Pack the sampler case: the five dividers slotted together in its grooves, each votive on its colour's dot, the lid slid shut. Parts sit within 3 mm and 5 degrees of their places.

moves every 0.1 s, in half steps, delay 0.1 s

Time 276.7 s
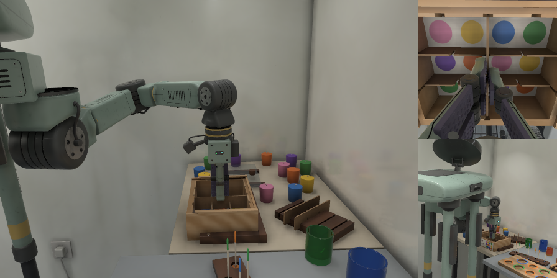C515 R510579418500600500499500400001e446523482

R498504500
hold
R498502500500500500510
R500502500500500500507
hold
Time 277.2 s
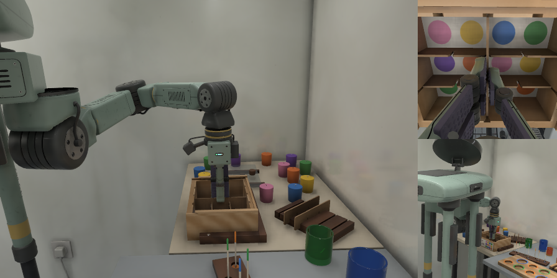C515 R510580418500600500499500400008e446523482

hold
R500498500
R500486502
R499474504
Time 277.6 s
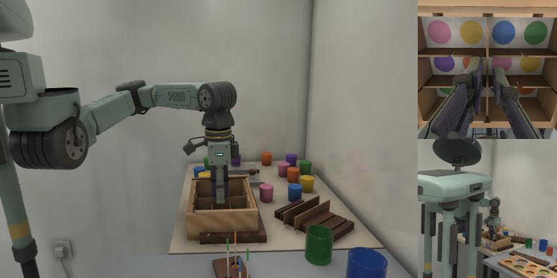C515 R510579418500600500499500400013e445523482

R500482512
R498500518
R500514514
R501518506
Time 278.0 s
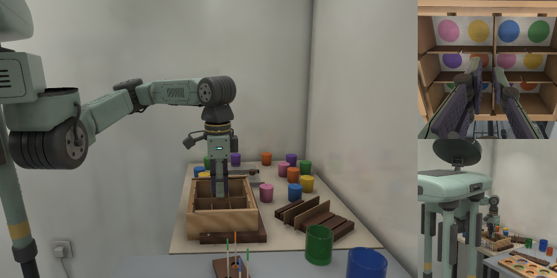C515 R510577421501600500499500400013e443523482

R500520500
R498520500
R498514500
hold
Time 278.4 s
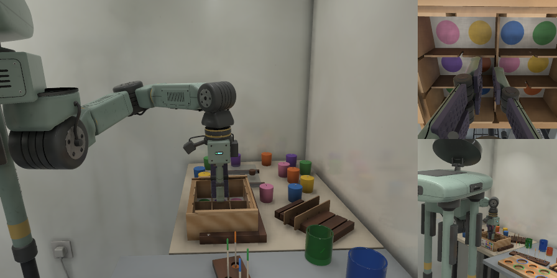C515 R510580421501600500499500400013e443524482

hold
R500482500
R500456500500500502509
R510444497500496500500
R521452493500490500500
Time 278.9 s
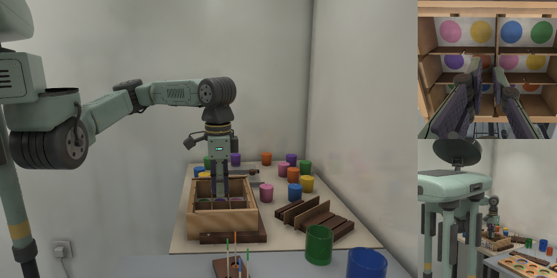C515 R510574421500600500499500400015e444520482

R552470483500478500500
R581488473500466500500
R606498466500454500500
R620498462500448500500
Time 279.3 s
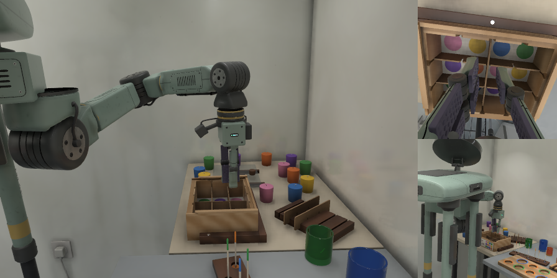C515 R526569415500600500523500403022e459515476

R620498462500448500500
R608500465500452498500
R577500476500464498500
R550500483502476498500
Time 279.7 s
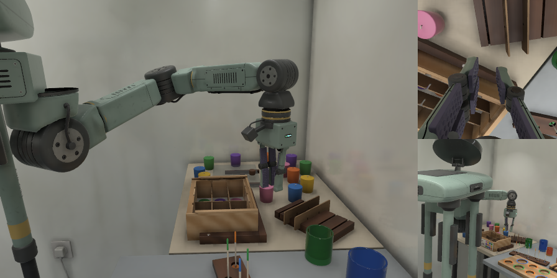C515 R547568408499600500554500416022e477513464

R525500493502488498500
R514500496
hold
R502502500500500498500
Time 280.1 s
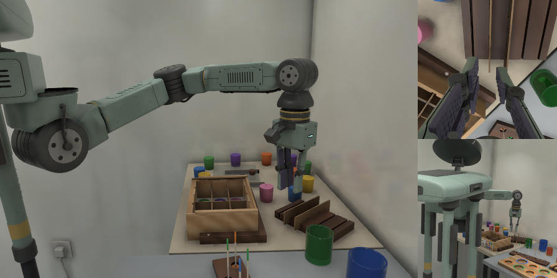C515 R551568407499600500558501419022e480513461

hold
R500500500
R502502502500500500495
R513510510
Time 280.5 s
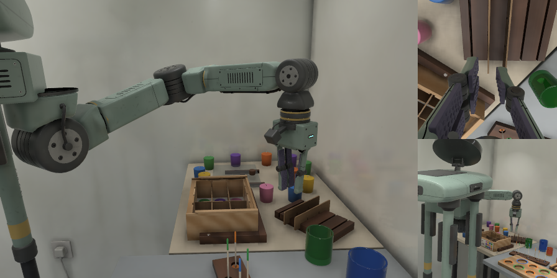C515 R551568407500600500558500419022e480513462

R529522520
R537534523
R535540524
R524538517
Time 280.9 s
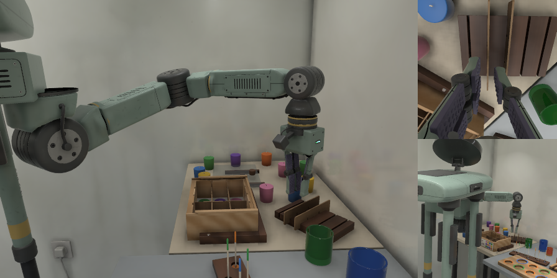C515 R559576412500600500558500419017e483517460

R513534510
R504532503
R500528500500500498483
R500518500
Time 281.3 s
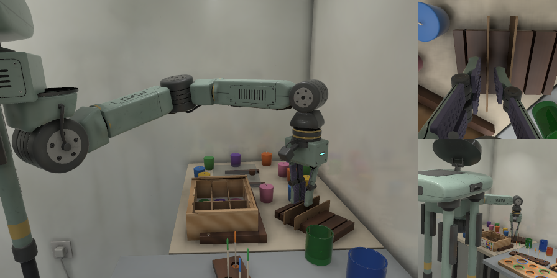C515 R560582412500600500558500419017e483520461

R500506500500500500500
R500500500
hold
hold
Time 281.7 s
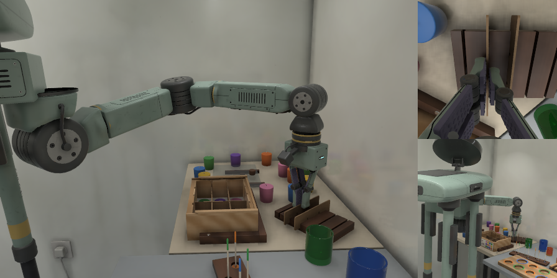C515 R560583412500600500558500419002e483521461

hold
hold
R500496500
R500474500
